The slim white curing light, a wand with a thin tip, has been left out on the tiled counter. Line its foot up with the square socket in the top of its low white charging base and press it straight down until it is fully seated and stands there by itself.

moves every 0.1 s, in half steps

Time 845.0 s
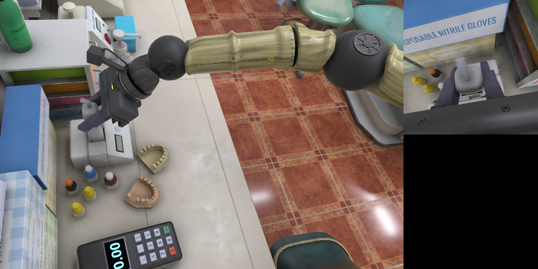C556 R461634336429568483476499597030e579578341

R502514501
R502510501
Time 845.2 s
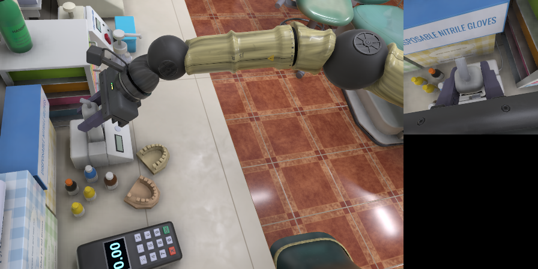C556 R461634336429568483476499597030e579578341

R502508501
hold
hold
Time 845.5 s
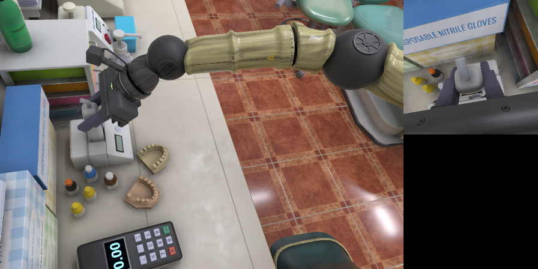C556 R461634336429568483476499597030e579578341

R502504501499500497539
R502502501
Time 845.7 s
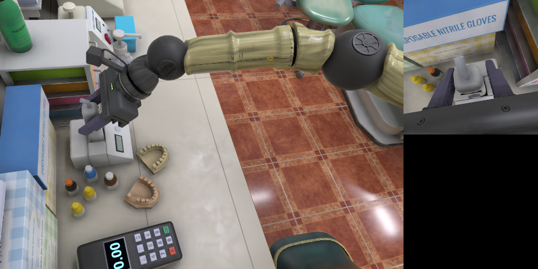C556 R461634336430569482476500597056e579578341

R500496500500502500500
hold
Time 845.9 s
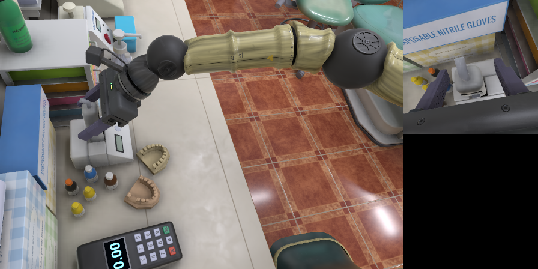C556 R461634336430569483476500597069e579578341

hold
R502500501
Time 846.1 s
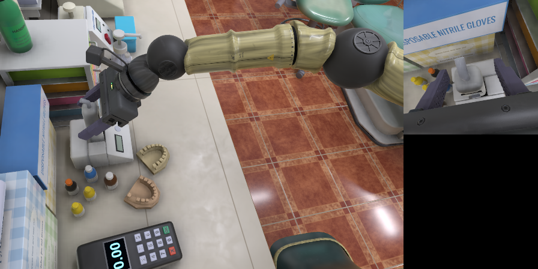C556 R461634336430569483476500597069e579577341

R506492501
R515484502
